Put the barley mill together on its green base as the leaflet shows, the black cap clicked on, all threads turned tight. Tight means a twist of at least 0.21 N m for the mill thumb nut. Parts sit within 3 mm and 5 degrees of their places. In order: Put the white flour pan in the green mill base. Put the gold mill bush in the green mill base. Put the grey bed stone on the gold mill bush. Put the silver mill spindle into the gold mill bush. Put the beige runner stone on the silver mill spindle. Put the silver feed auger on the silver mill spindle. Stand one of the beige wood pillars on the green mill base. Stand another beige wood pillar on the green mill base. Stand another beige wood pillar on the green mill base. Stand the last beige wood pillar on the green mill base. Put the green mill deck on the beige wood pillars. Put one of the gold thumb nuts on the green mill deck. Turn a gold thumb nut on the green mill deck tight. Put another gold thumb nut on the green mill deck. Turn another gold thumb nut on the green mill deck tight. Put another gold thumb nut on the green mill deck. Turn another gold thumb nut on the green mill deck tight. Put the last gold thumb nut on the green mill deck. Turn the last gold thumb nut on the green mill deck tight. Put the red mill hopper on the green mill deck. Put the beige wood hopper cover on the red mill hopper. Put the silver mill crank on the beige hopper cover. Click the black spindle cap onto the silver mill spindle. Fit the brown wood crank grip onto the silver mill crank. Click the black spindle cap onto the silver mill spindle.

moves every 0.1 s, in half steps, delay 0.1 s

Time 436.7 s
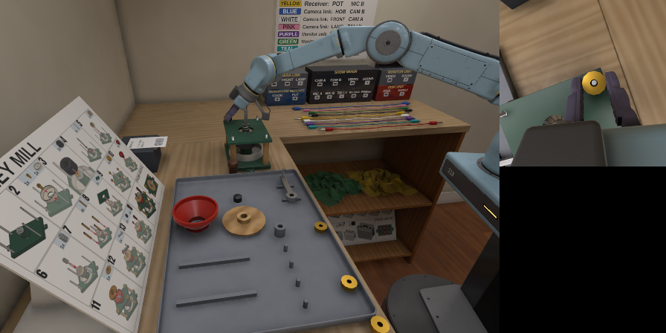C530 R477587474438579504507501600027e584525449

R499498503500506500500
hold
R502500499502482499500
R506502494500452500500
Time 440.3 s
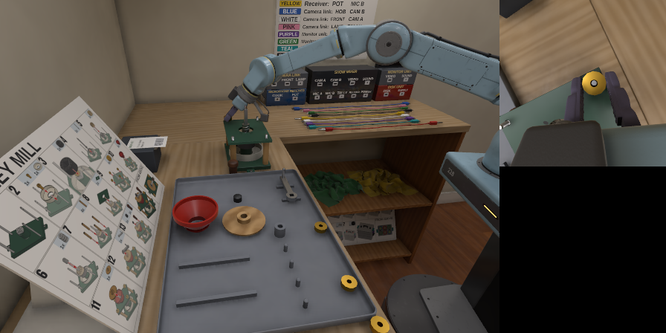C530 R477587474439579509514500599027e583524446

hold
R502500499500486500500
R504502495500458500500
R508500493500438500500
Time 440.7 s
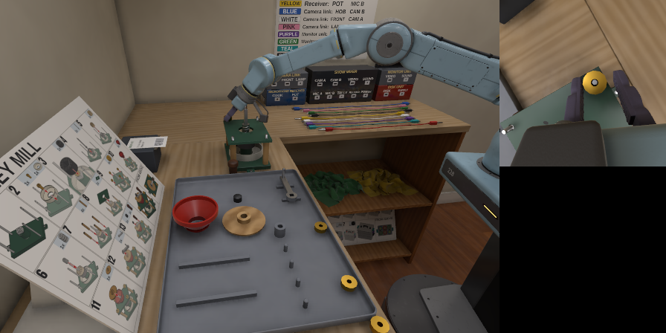C530 R477587473439579509514500599036e583524446

R508500498500432500500
R507498501500438500488
R505500504498462501500
hold
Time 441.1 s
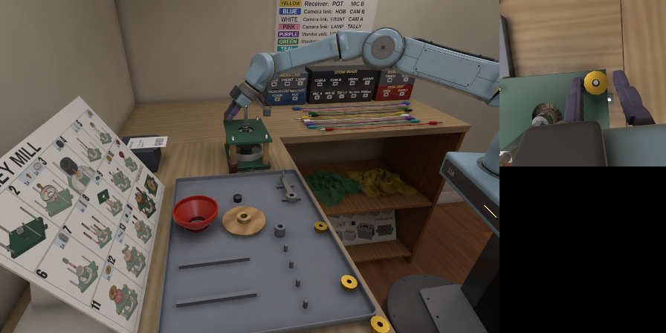C530 R479587473442579481469500595033e585533459

hold
R501500497500500500495
hold
R499500498500506500500
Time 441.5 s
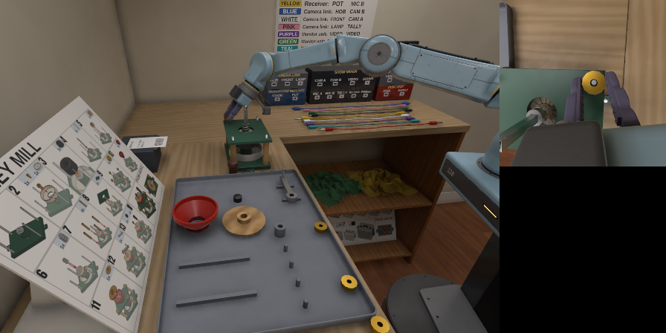C530 R479587473442578477463500593027e585535460

R495500498500532500500
R493500499500558500500
R492500502500568500500
R494500501499566498500
